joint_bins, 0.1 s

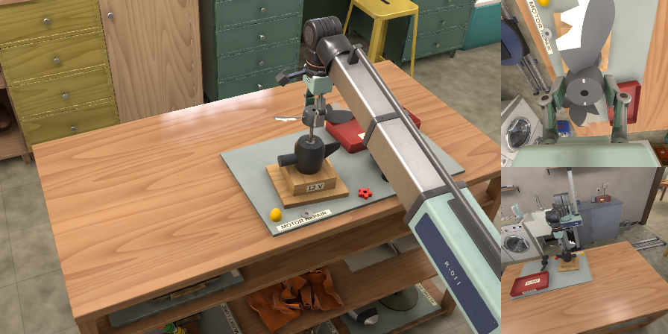R joints 3 105 165 166 0 -105 -84, 813 -34 246, 0 0 -100, 99 -14 0, 57. Torso joints 584. Base. Camera -148 598 1044, 69 -32 -65, -42 -91 1

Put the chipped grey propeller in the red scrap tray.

133 128 132 132 128 128 121 126 128 128 128 128
